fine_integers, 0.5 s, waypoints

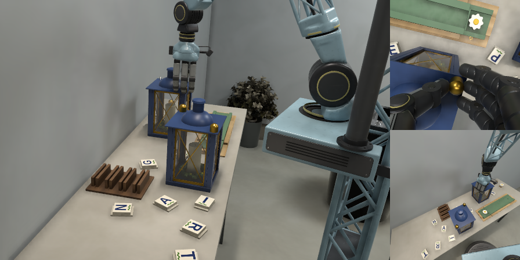R 611 -52 233, 0 0 -100, -48 88 0, 20, tips 0 -21 175, 30 14 176, 0 23 179, -30 14 176. Camera -131 1209 651, 44 -81 -38, -87 -50 7
61094,-5152,23295,-7813,30399,-57,2037,0,-2060,17514,3034,1447,17584,0,2307,17854,-3034,1399,17602

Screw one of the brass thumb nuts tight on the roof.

61006,-5173,23280,-6609,30688,-68,567,0,-1264,17227,3034,1395,17585,0,1177,17491,-3034,1374,17597
